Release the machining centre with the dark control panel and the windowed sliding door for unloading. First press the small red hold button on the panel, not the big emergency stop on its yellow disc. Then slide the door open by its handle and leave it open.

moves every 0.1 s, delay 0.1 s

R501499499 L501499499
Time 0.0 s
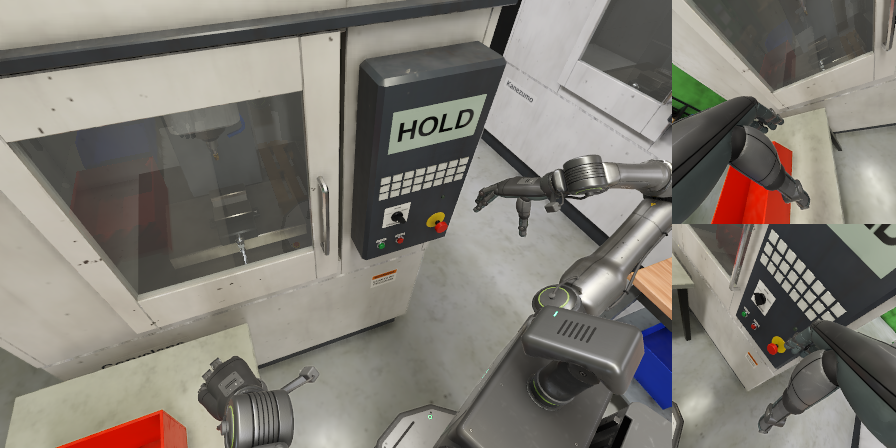C548 R619682426500600500430500571114t518487647i525624648m505625649r485625645l467623622e720651422 L462682309500600500570500429114t518513647i525376648m505376649r485375645l467377622e507626208

Rt508504502i500504499m500501500
Rt544531501i502518492m500511498r500505499l500501500
Rt568567484i504534480m500527495r498514495l497505497
Rt560597460i506540471m500541486r496535482l492512492
Rt513603444i505528476m501543476r495535480l488519484
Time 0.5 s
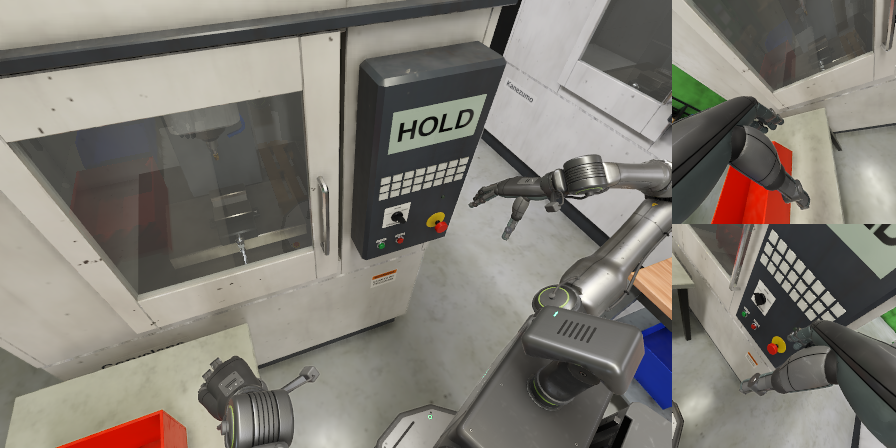C548 R619682426500600500430500571087t588549633i529654632m505653644r483642639l463628620e720651421 L462682309500600500570500429114t518513647i525376648m505376649r485375645l467377622e507625209

Rt479574456m501523484r496529479l489520481
Rt477534480i501506493m500512489r498511491l495507492
Rt487509497i501504496m500504496l498503496
Rt494496508i502494506m500475516r501484512l500496503
Rt489487516i503484513m500406520r504427523l503471518
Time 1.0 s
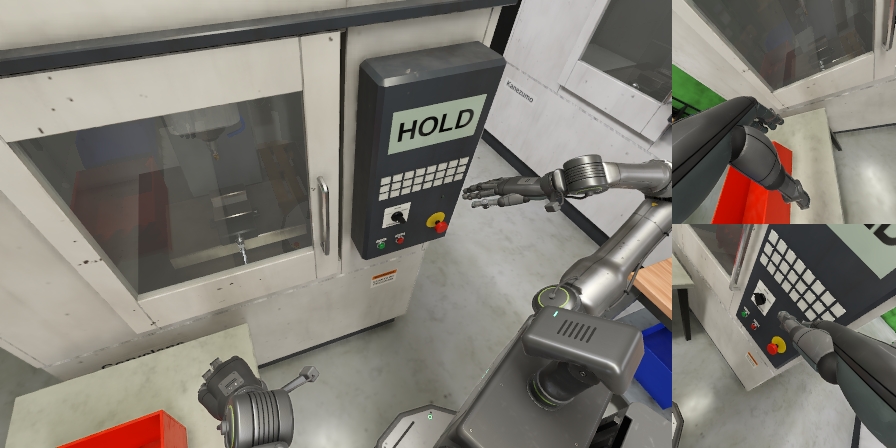C548 R619682426500600500430500571033t570619593i532666622m505674629r480665624l454643605e720651421 L462682309500600500570500429114t518513647i525376648m505376649r485375645l467377622e507625209

Rt480479519i503476518m501374475r508383488l514420511
Rt474478513i501473516m501404432r507399439l520406469
Rt481486506i500481510m501462434r505450432l513435445
Rt489497498i500489505l508482453
Rt498497502i500496502m500501492l503501480
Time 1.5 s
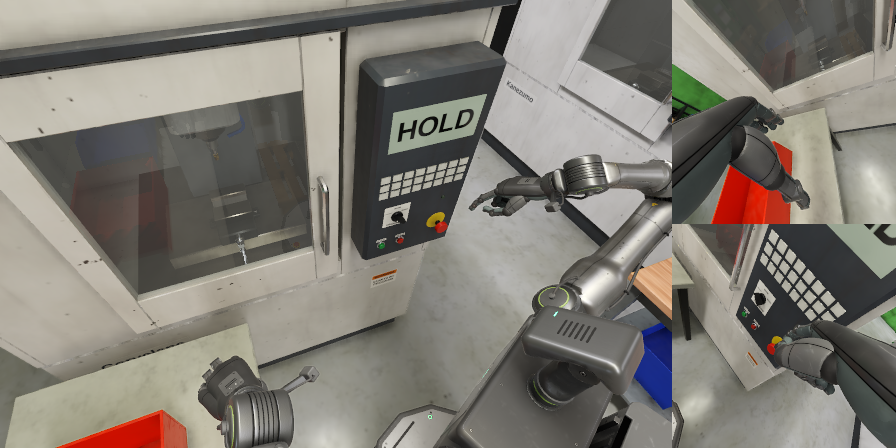C548 R619682426500600500430500571000t540595612i534632644m506547579r488544576l473543572e720651421 L462682309500600500570500429114t518513647i525376648m505376649r485375645l467377622e507625209

Rt500497501r500501494l501502493
R499501500499499501500 L501500499501500500500t500497501i500504501m500504500r500504500l500503501
R495502500497497501500t500498500r500500497 L502500501504500500500t500493501i500507501m500507500r500507500l500505503
R487504502494494503500t499500500r500501499 L504501505508500499500t500490501i500510500m500510500r500510500l500507504
R479507504491491504500e491509516 L506502509512500498500t500489500i500510500m500511500r500511500l500506503
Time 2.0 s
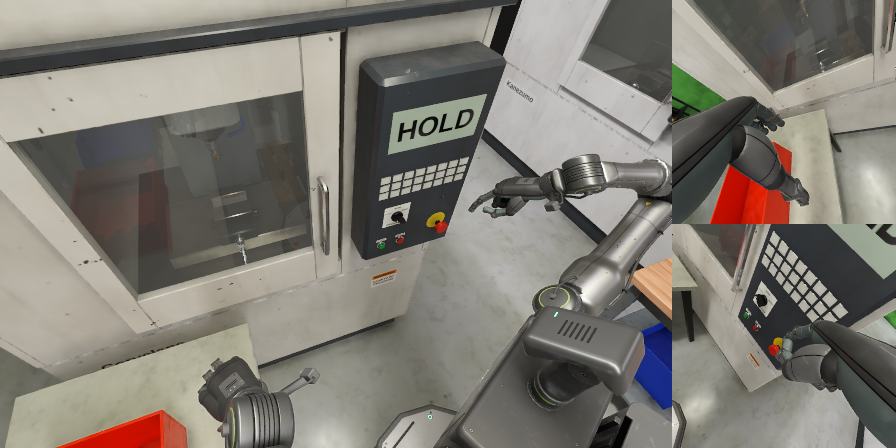C548 R617683426499600497427501569000t540593613i534631645m506548576r488544570l474545565e719653424 L462682311500600504570503429105t518506648i525384650m505382649r485382645l466382625e504629206

R471509503488488507500e485524531 L508504512515501497500t500490500i500510500m500511500r500511500l501506503
R468513504486486508500e488520526 L508504517517501497500t500490500i500510500m500511500r500511500l500505502
R467515503486485510500e493509512 L508505522518502496500t500489500i500510500m500511500r500510500l500506502
R470517502487486511500e497502505 L507504525518502496500t500489500i500510500m500511500r500511500l500508502
R471517498487487512500e498502503 L507505526518503495500t500490500i500510500m500511500r500511500l500510501e454557505
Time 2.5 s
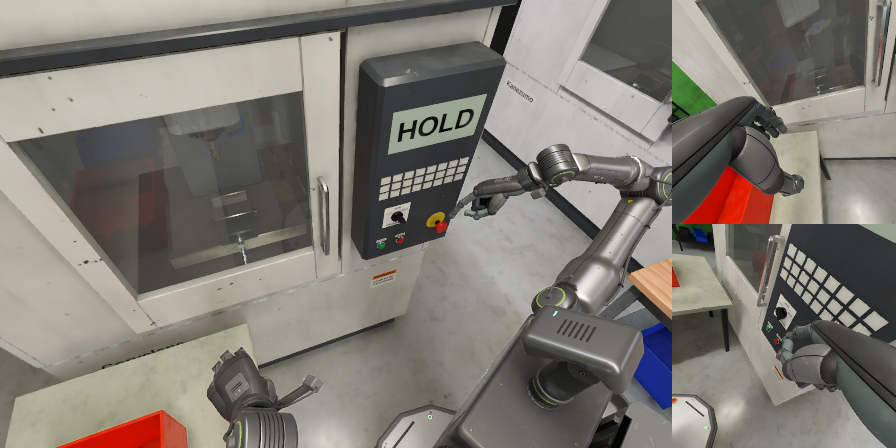C548 R603689427490597476415504552000t539593613i534631645m506548576r488545570l474545565e714659433 L465684320505596528570517430071t518489648i525400649m505400649r485399645l467394630e486651201

R473519495487487513500e496510507 L506505527517503494500t500491500i500504500m500505500r500505500l500510500
R475521492487488514500e495520515 L505505527517503493500t500498500i500505500m500505500r500505500l500505500e475532506
R476523490488488515500 L504505526516503492500t500498500l500504500e485523505
R478524486488489516500 L505505525516503492500i500502500m500501500
R480525483488490516500 L506503526516503492500t500488498i500506499m500503499
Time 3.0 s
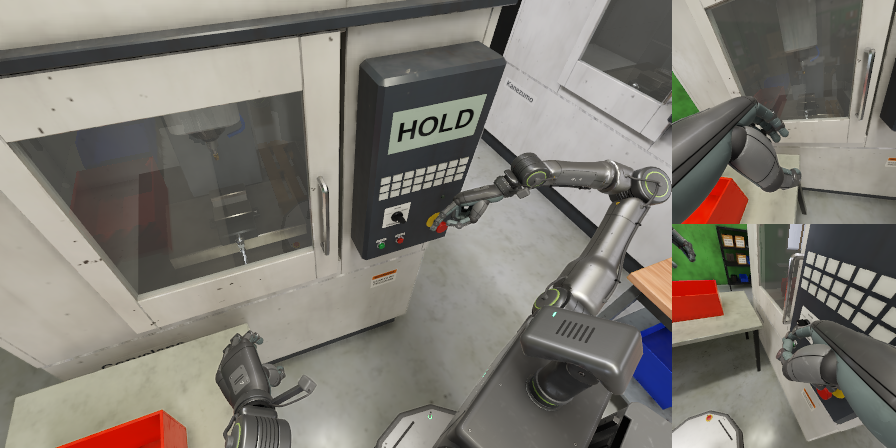C548 R591698423478587455406495535000t539593613i534631645m506548576r488545570l474545565e712670441 L468686332516585550569527432056t518482648i525408649m505408649r485408645l467404630e475667203

R480528480489491517500 L505502526515503492500t500499500i500501500m500501500l500501500
R481530477489491518500 L505501526513502492500t500501500m499500500
R483533477489492518500 L506500525511501493500m500499500
R487534477489494518500 L509499525509500494500i500499500m500499500
R489535479490496517500 L509498525508500495500
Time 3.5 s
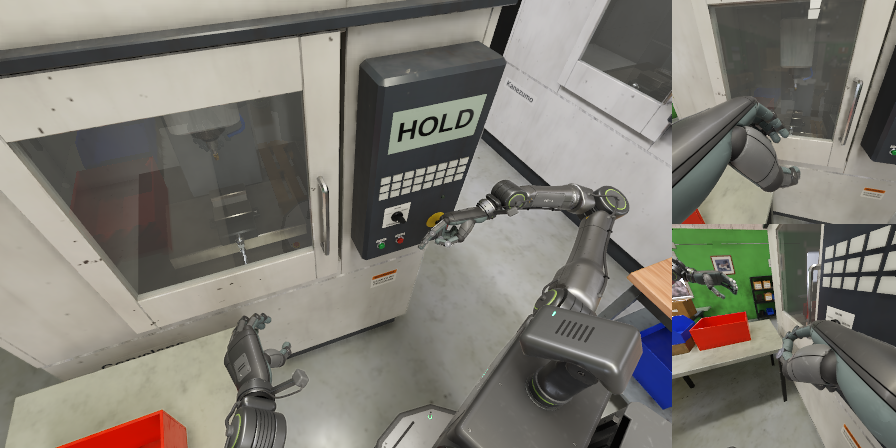C548 R582711413465570438406475525000t539593613i534631645m506548576r488545570l474545565e708702450 L470686345527571565570531436054t518480648i525409649m505408649r485408645l467405630e458695217

R490536482491499517500 L509497526507499495500
R491537485492500516500 L508497526506499495500
R491539489493503515500 L509497528505499494500
R491540492494505514500 L510497529504498494500
R491541495494508513500 L511496531504498494500
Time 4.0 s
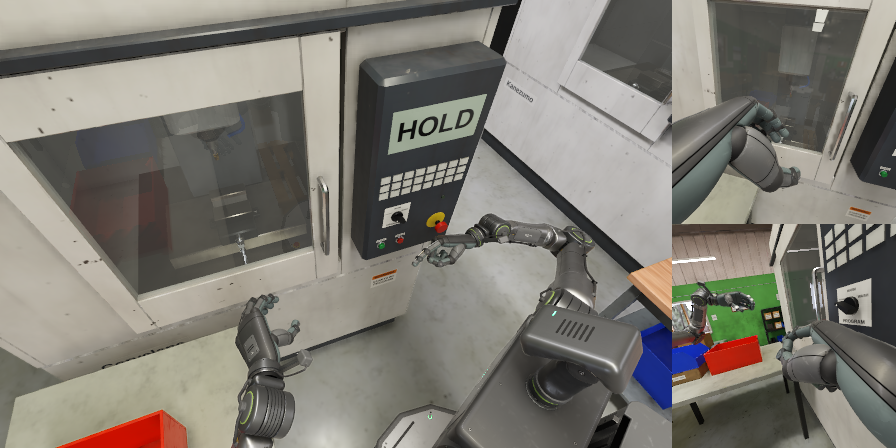C548 R577727407450551431415457530000t539593613i534631645m506548576r488545570l474545565e704745442 L474684357532563571574531440054t518480648i525409649m505408649r485408645l467405630e448714243

R491540497494510513500 L511496532504497495500
R490538501494513512500 L511496533504497495500
R489535505495516512500 L512497534503496494500
R489530509495518511500 L512497535503495494500
R490525512496519510500 L512497537503495494500
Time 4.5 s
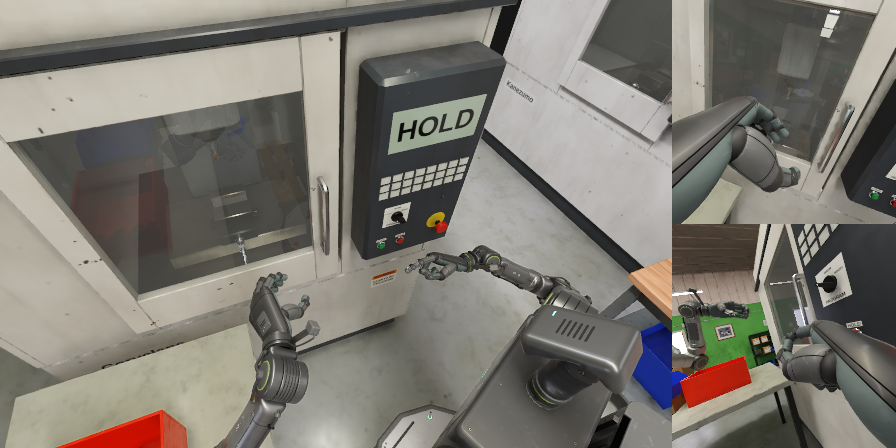C548 R571742408428534439432445549000t539593613i534631645m506548576r488545570l474545565e699780413 L479683373533556576579527445054t518480648i525409649m505408649r485408645l467405630e448728278

R491520514497520509500 L512498538504495493500
R492517514497521509500 L513499538504494493500
R493513513497521509500 L513500538504494493500
R493510512498521509500 L513501539503493493500
R494508512498521508500 L512501540503493492500
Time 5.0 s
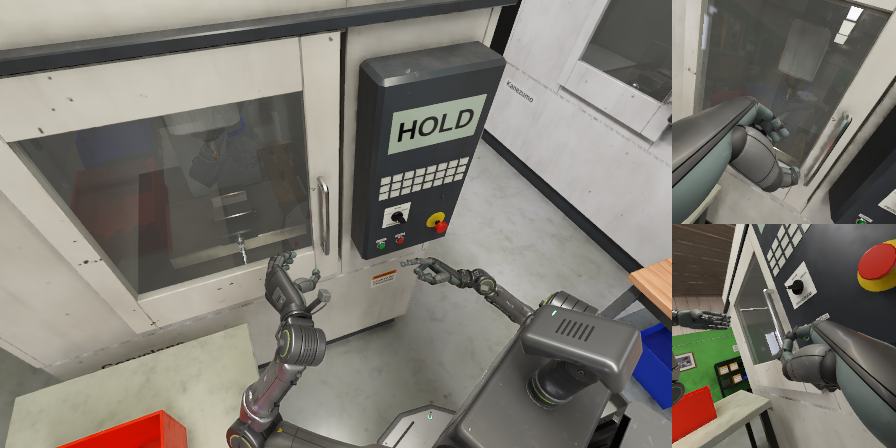C548 R566749416409519463459441569000t539593613i534631645m506548576r488545570l474545565e691797385 L484682390532549581586521454054t518480648i525409649m505408649r485408645l467405630e460740312

R494506511498522508500 L512502541504492491500
R494504510498522507500 L512502542504492491500
R494502509498522507500 L512501544504491491500
R494499509498521507500 L512501546504490491500
R494498510497521507500 L513501547505490491500
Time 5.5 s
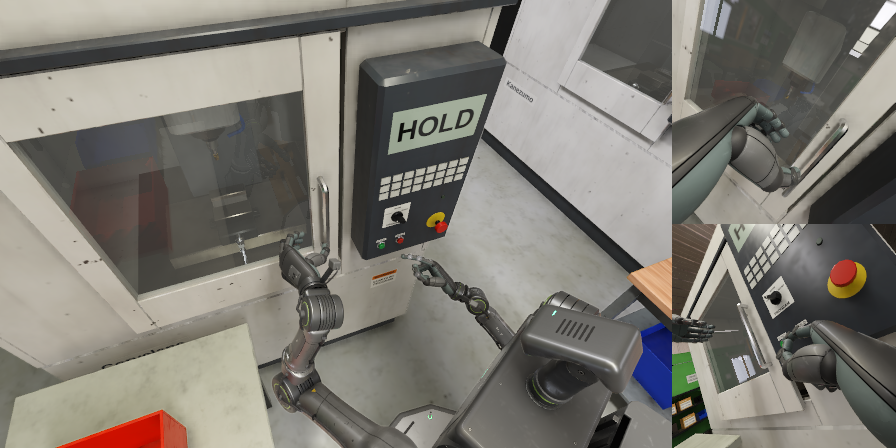C548 R563750422401508494490440579000t539593613i534631645m506548576r488545570l474545565e673806357 L488683409528540587593510465054t518480648i525409649m505408649r485408645l467405630e484748339

R494497509497520506500 L513502545504490492500
R495496507498518505500 L513502541504490493500
R496496505499514504500 L510501531503492494500
R498497503499510502500 L508501521502494496500
R499498501499506501500 L504500511
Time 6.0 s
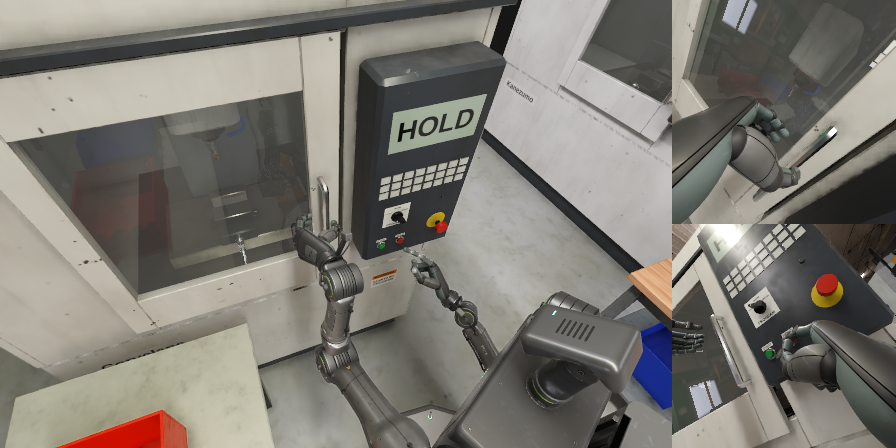C548 R561749427402501518515443581000t539593613i534631645m506548576r488545570l474545565e653807337 L493684426521533592597501477054t518480648i525409649m505408649r485408645l467405630e507751355

hold
L500499500501499500500
hold
hold
hold
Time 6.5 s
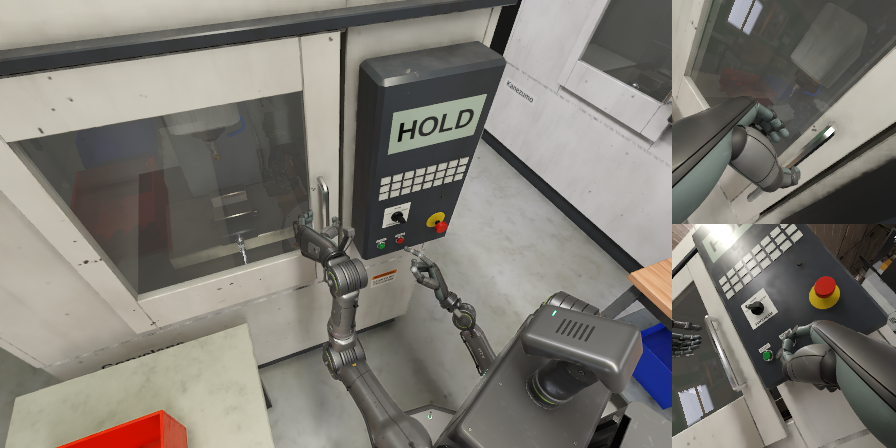C548 R561749427402501521517443581000t539593613i534631645m506548576r488545570l474545565e650806335 L494684428520532593598501479054t518480648i525409649m505408649r485408645l467405630e510751356

hold
R500499498 L500498498
R500498497 L500498497
hold
L500498498
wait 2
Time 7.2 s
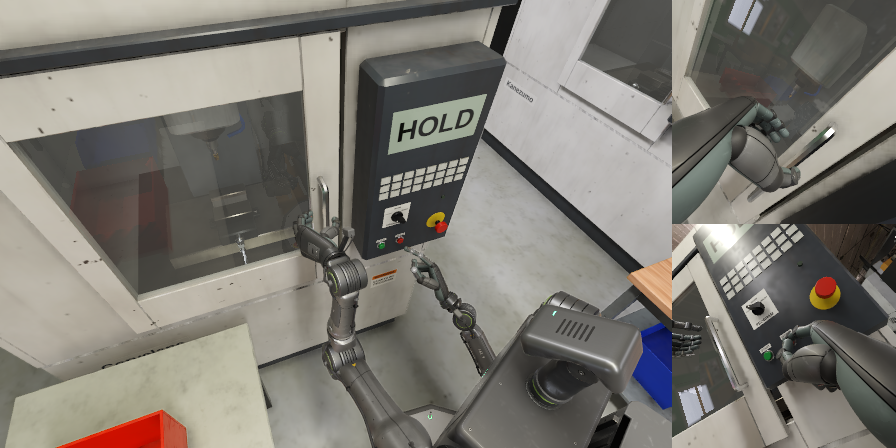C548 R561748427402501521517443581000t539593613i534631645m506548576r488545570l474545565e650806335 L493683427520532593598501479054t518480648i525409649m505408649r485408645l467405630e509751356

hold
R497501508
R494501516
R492501521
R493500520
R495500515
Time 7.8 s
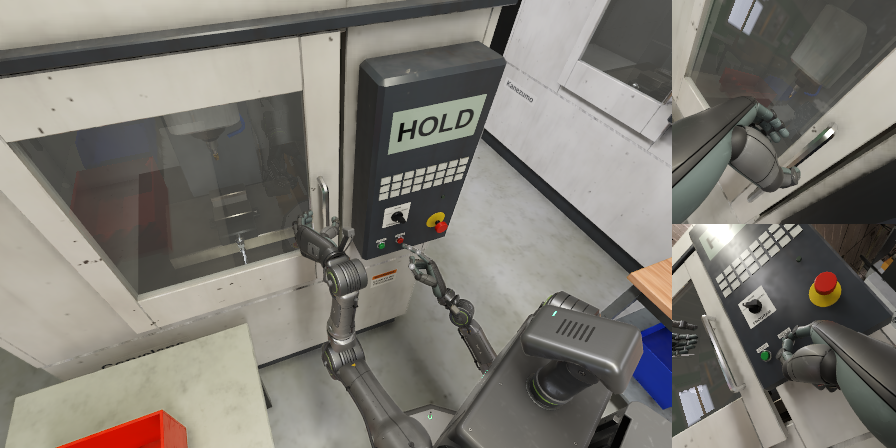C548 R559749433402501520516443581000t539593613i534631645m506548576r488545570l474545565e652808345 L493683428520532592598501479054t518480648i525409649m505408649r485408645l467405630e509751356

R496499510
hold
Ri497505498
hold
Ri497508497
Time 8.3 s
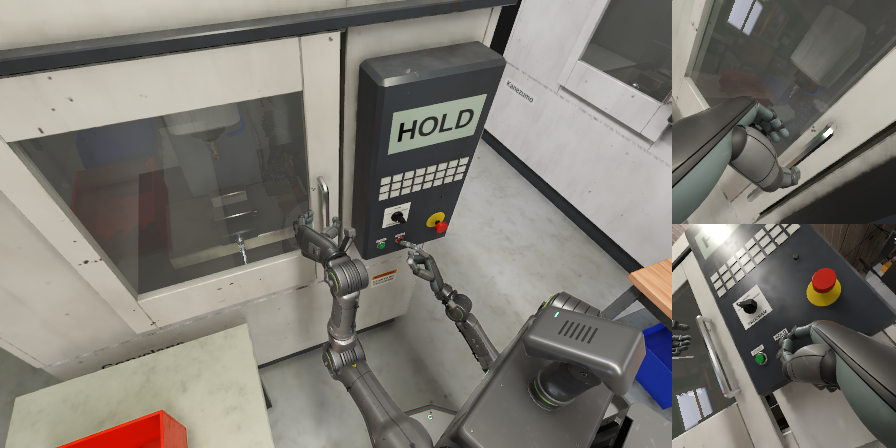C548 R559748436402499522518442579000t539593613i537623647m506548576r488545570l474545565e653809349 L494683427520532593598501479054t518480648i525409649m505408649r485408645l467405630e509751355

R496502501i496509497 L500500499
Ri496512496
R497502500i496514496 L500500501
R500502493498496499500i495515495 L502501508
R504502484498494499500i494516495 L504502517501500499500
